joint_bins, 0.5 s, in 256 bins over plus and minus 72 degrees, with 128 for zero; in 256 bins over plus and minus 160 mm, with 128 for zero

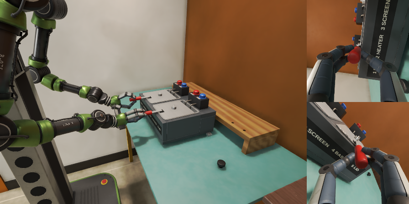R joints -36 -33 106 -43 -16 89, 424 -100 906, 100 -2 6, -6 -59 81, 10, tips 0 -12 143, 12 16 145, -12 15 146. L joints -24 -34 107 -23 -19 26, 426 103 906, 96 -27 10, 10 -1 -99, 11, tips 0 12 143, 12 -17 146, -12 -15 146. Torso joints 679. Base. Camera 230 -802 1321, 30 85 -43, 94 -35 -3

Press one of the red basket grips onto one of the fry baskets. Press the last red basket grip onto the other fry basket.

128 128 128 128 128 128 0 128 106 143 128 147 137 128 147 138 128 128 128 128 128 128 39 128 154 142 128 105 137 128 105 137 128 128 128 128
